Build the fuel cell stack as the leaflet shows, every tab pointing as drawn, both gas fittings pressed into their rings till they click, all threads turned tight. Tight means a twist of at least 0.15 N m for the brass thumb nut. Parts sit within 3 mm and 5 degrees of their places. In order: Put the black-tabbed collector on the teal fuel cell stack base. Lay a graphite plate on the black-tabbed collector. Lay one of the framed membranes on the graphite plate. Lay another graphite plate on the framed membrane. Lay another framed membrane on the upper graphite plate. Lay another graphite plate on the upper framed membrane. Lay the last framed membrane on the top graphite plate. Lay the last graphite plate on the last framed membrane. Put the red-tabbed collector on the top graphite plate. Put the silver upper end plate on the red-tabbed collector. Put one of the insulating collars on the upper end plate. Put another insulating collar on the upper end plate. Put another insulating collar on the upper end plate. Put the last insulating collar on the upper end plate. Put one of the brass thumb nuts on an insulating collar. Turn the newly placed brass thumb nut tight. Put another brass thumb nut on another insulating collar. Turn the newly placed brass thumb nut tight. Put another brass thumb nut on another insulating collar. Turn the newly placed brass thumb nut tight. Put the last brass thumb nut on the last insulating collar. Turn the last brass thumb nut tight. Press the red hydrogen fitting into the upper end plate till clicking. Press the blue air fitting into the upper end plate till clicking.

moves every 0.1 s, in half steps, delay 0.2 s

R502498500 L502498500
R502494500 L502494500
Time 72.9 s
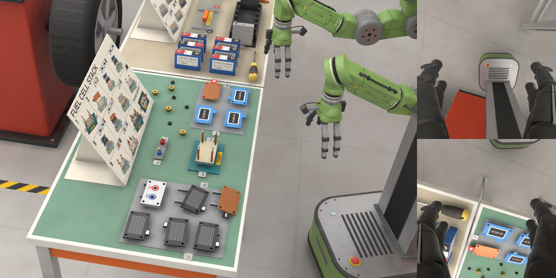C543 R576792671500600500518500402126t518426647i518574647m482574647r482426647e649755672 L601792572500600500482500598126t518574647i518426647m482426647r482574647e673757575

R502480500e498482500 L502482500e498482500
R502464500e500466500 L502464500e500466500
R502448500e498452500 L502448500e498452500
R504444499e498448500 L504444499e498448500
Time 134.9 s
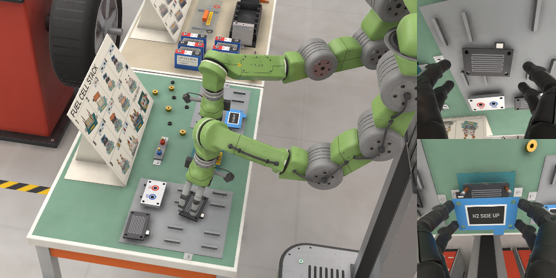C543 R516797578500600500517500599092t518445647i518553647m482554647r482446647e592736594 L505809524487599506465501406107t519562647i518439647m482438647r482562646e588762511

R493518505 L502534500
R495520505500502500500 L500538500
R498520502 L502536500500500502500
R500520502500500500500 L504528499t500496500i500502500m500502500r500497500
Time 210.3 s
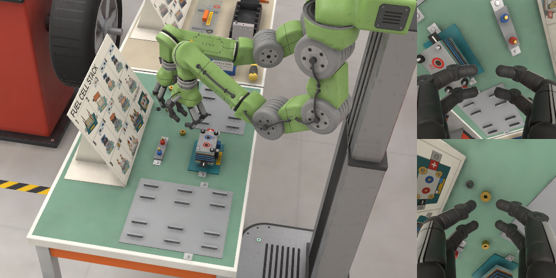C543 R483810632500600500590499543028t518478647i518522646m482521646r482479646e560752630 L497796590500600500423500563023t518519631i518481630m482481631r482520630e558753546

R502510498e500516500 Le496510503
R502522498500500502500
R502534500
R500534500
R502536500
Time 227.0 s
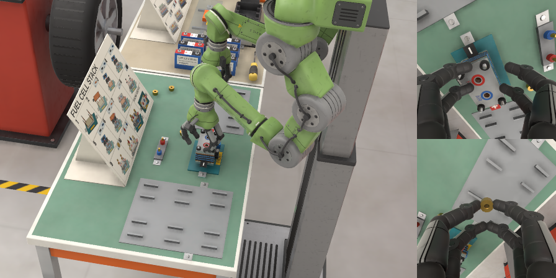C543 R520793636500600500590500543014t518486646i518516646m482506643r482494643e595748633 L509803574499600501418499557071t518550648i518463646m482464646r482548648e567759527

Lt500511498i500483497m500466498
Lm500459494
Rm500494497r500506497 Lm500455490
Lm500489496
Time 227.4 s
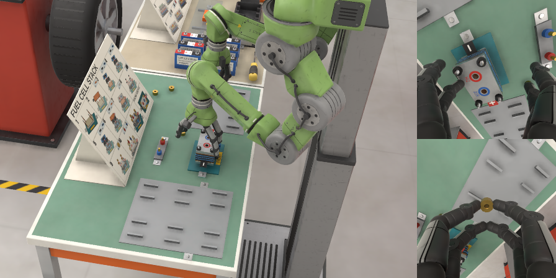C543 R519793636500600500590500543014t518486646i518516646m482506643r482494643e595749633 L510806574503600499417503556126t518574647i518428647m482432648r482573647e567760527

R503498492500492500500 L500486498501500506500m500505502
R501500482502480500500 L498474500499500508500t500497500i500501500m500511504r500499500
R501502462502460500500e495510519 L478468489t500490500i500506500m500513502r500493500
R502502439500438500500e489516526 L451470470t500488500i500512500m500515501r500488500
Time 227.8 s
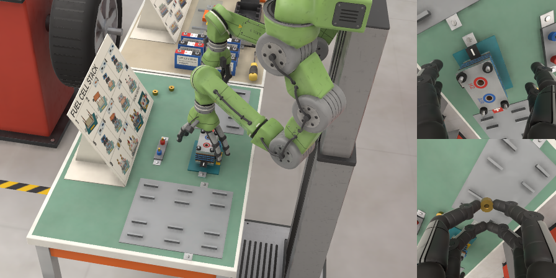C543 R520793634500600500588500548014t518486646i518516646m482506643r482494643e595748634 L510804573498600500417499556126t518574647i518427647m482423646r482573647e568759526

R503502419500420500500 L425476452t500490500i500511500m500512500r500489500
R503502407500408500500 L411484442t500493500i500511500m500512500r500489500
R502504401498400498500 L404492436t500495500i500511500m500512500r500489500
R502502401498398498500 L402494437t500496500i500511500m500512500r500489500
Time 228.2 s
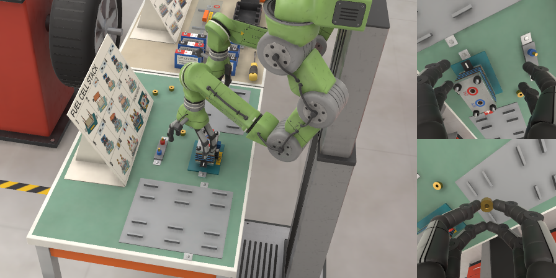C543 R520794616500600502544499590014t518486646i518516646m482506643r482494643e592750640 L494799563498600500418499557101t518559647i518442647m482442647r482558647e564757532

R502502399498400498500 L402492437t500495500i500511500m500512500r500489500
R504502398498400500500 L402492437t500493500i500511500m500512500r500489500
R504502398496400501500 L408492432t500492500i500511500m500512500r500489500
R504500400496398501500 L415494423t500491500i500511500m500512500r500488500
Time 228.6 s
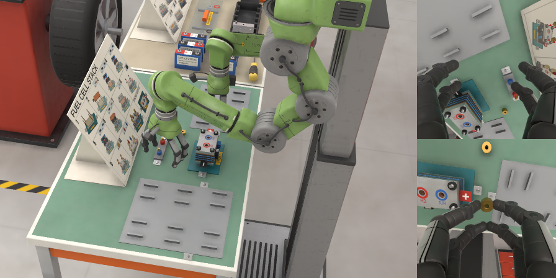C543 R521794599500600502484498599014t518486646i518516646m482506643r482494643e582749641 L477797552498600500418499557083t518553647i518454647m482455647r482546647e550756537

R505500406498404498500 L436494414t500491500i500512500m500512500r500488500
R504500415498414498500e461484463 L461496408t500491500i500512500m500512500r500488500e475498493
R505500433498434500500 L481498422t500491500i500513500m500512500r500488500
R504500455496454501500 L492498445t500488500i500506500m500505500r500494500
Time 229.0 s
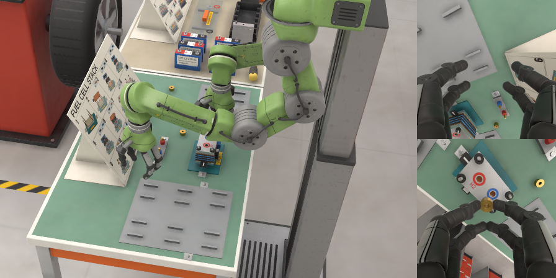C543 R521795579500600501426499567014t518486646i518516646m482506643r482494643e572747634 L463797535498600500418499557057t518542647i518468647m482469647r482532647e538754536

R503500477496476501500 L498498472t500488500i500506500m500505500r500494500
L501498492t500488500
Lt500498499i500507498m500506498r500493498
Lt500499500i500501500m500501500r500499500
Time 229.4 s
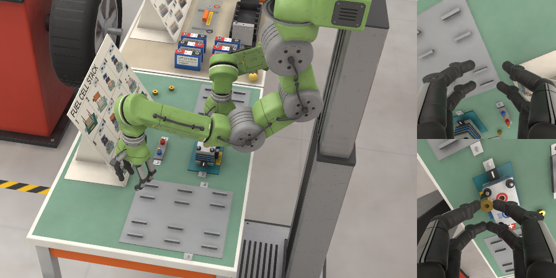C543 R521795573500600500413500550014t518486646i518516646m482506643r482494643e570746632 L461797527498600500418498557032t518526647i518477647m482477647r482523647e537754535

R502498502500500500500 Lt500498500i500501500m500501500r500499500
Lt500492498i500507498m500507498r500493498
Lt500499500i500499500m500499500r500501500
L504498501t500499501
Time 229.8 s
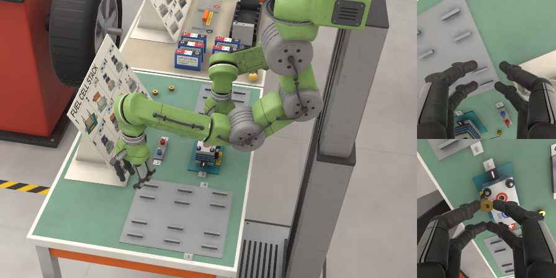C543 R521795573500600500413500550014t518486646i518516646m482506643r482494643e570746632 L461797528498600499418498557027t518523646i518480646m482480646r482520646e537754535

Lt500500501
Lt500499500m500498501
hold
R502500500
hold
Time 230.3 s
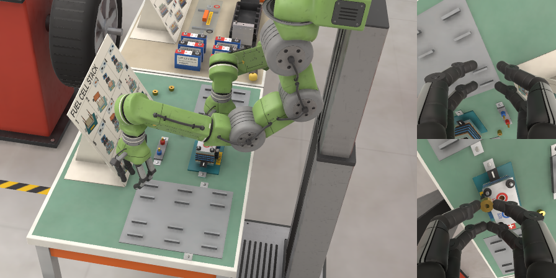C543 R521795573500600500413500550014t518486646i518516646m482506643r482494643e570746632 L461797528497600499418498557028t518522647i518478647m482478647r482522646e537754535

R499506496
R497512494
R495516493
R495516493500500500500
R499514496
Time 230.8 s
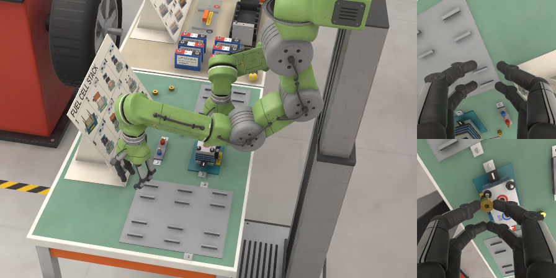C543 R521796572500600500413500550014t518486646i518516646m482506643r482494643e569747631 L461797528498600499418498557028t518522647i518478647m482478647r482522646e537754535

R502510500
R502508500
R502506500
hold
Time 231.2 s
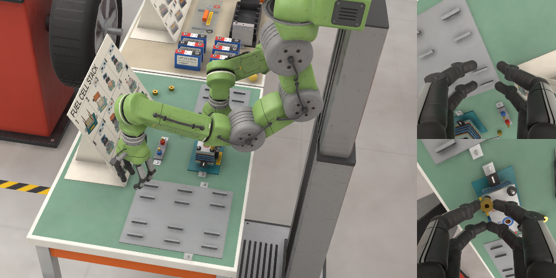C543 R520799571500600500413500550014t518486646i518516646m482506643r482494643e569748630 L461797528498600499418498557028t518522647i518478647m482478647r482522646e537754535

Ri500481491m500493496r500507496
hold
hold
R504500499500522500500t500513495i500479491m500491496r500509496
R508500497502550500500
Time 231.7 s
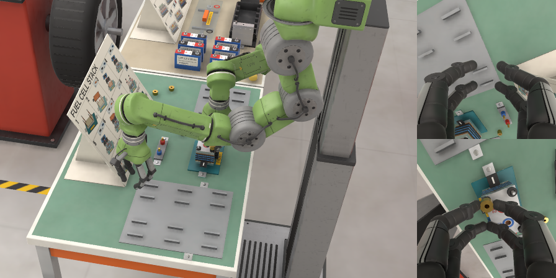C543 R520800571500600500413500550014t518486646i518516646m482506642r482494642e569748630 L461797528498600499418498557028t518522647i518478647m482478647r482522646e537754535

R509500493502580500500t500514494i500478490m500490495r500510495
R511500488500602500500i500479491
R510500486500614500500m500491496r500509496
R506500485500616500500
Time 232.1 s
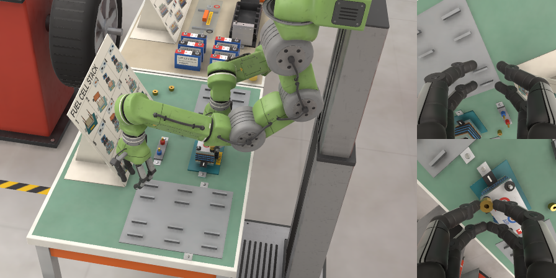C543 R521800570500600500440500580014t518486646i518516646m482506642r482494642e568751629 L461797528497600499418498557028t518522647i518478647m482478647r482522646e537754535

R504500483500616500500
R500500484500618500500
R496502484500618500500
R494500487500618500500
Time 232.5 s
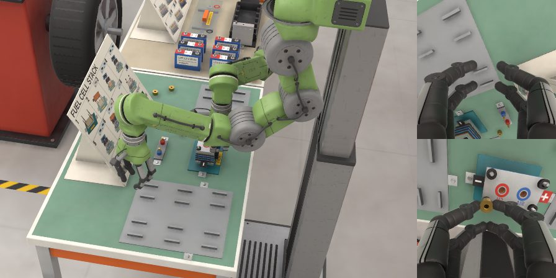C543 R522800567500600500517500599014t518486646i518516646m482506642r482494643e566755627 L461797528497600499418498557028t518522647i518478647m482478647r482522646e537754535

R490500489500616500500
R486502490500616498500
R485500494500618498500
R486500498500618500500
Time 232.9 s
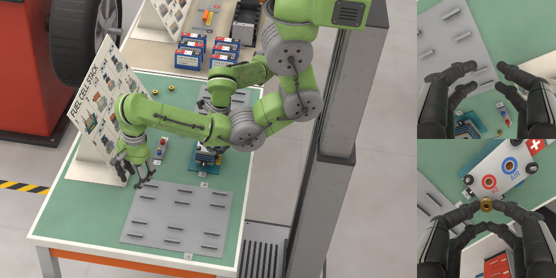C543 R520800564500600500584500554014t518486646i518516646m482506642r482494643e564758623 L461797528498600499418498557028t518522647i518478647m482478647r482522646e537754535

R486500500500616500500
R486500504500612500500
R489500506500594500500
R493500505500566500500t500511496i499484494m500493497r500507497
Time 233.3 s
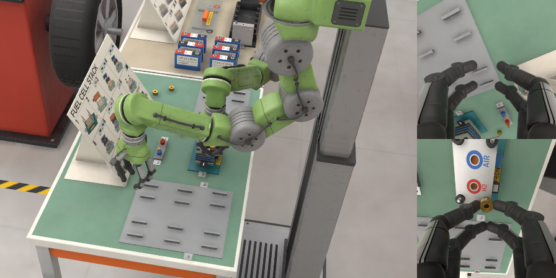C543 R516800563500600499597500475014t518486646i518516646m482506642r482494643e562761621 L461797528498600499418498557028t518522647i518478647m482478647r482522646e537754535

R500500502500516500500t500504499i500494498m500498499r500502499
R508500497500466500500t500499500i500501500m500501500r500499500
R513502494500422500500t500499500i500501500m500501500r500499500
R518500496500396500500t500499500i500502500m500502500r500498500
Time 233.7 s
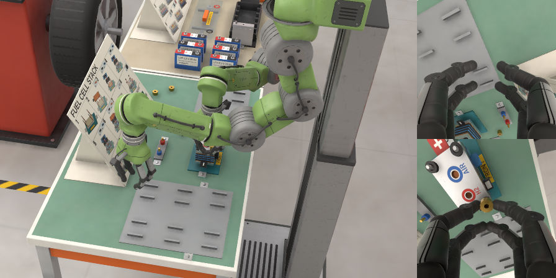C543 R515800564500600500584500446015t518485647i518516646m482506643r482493643e561761621 L461797528497600499418498557028t518522647i518478647m482478647r482522646e537754535

R520500499498386500500t500498500i500502500m500502500r500498500
R521498503498384500500t500498499i500502500m500502500r500498500
R519498507498384500500i500501500
R517498510500382500500t500499500i500499500m500506502r500494502
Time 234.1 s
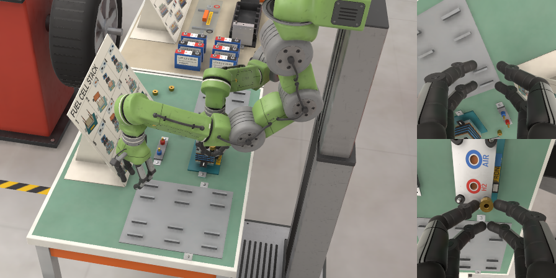C543 R518800563501600500599499514020t518482647i518519646m482509643r482491643e563759622 L461797527498600499418498557028t518522647i518478647m482478647r482522646e537754535

R516500514500382500500i500499500m500508502r500493502
R512500516500384502500i500500501m500508503r500493503
R510500517498384500500r500495502
R506498517498384500500m500503501r500496501
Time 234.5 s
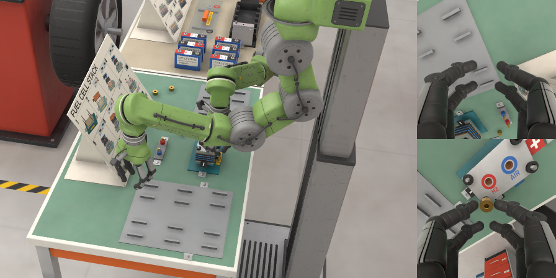C543 R521800565501600500557499582022t518481647i518519646m482515645r482485645e566756626 L461797528498600499418498557028t518522647i518478647m482478647r482522646e537754535

R503498520500384500500
R501498520500384500500
R497500519500384500500
R492500515500386500500t500503500i500496500m500498501r500502501
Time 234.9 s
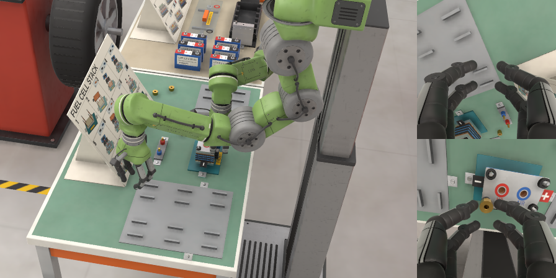C543 R522800568501600500478500598022t518481647i518519647m482519646r482481646e568752629 L461797528498600499418498557028t518522647i518478647m482478647r482522646e537754535

R491500511500406500500t500505500i500494500m500496501r500504501
R495498507500432500500t500505500m500496500r500504500
R499500504500462500500t500502499i500497499m500498499r500502499
Rt500507497i500489495m500491496r500509496
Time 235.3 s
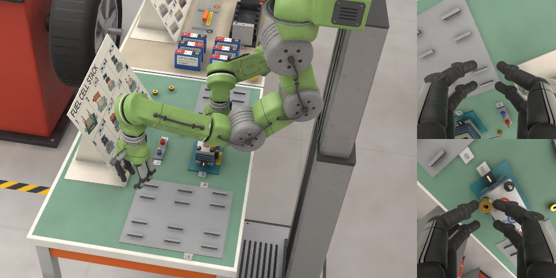C543 R520800571501600501419500559017t518483647i518516647m482517647r482483647e568749630 L461797528498600499418498557028t518522647i518478647m482478647r482522646e537754535

Rt500512495i500480491m500484493r500516493
R502498502t500516493i500476489m500481491r500519491
R504498501498504502500
R506496499498524502500t500517493i500476489m500488495r500512495
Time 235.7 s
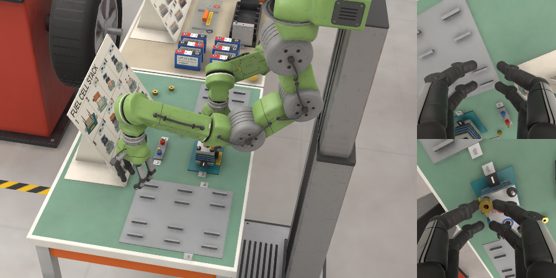C543 R520800571501600501413500550014t518484646i518515646m482506642r482494643e568748630 L461797528498600499418498557028t518522647i518478647m482478647r482522646e537754535

R510496497498548502500
R511496492498580500500t500516493
R512496488500602500500i500477490m500489495r500511495
R510496484500614500500t500514494i500479491m500491496r500510496
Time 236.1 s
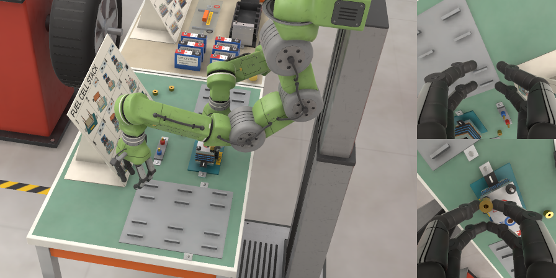C543 R521800571500600500427500568014t518485646i518515647m482505643r482494643e569750630 L461797528498600499418498557028t518522647i518478647m482478647r482522646e537754535

R508496483500616502500i500480491m500492496r500508496
R504496483500618502500t500513495i500481492m500493497
R500496484500616500500t500512495i500482492r500507497
R496496484500616500500m500494497r500506497
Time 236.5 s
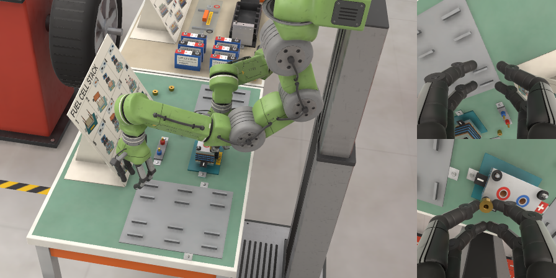C543 R522800568499600501497499600014t518485646i518515647m482506643r482494643e567754627 L461797528498600499418498557028t518522647i518478647m482478647r482522646e537754535

R492496485500618500500t500512495i500483493m500495497
R490496487500618502500t500511496m500495498r500505498
R486496490500618502500
R485498494500616502500i500484493
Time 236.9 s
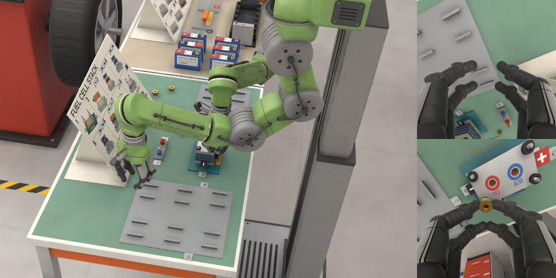C543 R521800564500600501572499569014t518485647i518515647m482506643r482494643e564757624 L461797528497600499418498557028t518522647i518478647m482478647r482522646e537754535

R484498498500616500500
R484498500500616500500t501510496i500484494m500496498r500504498
R484498504500612500500t501509496i500485494m500497498r500503498
R489498506500594500500m500497499r500503499
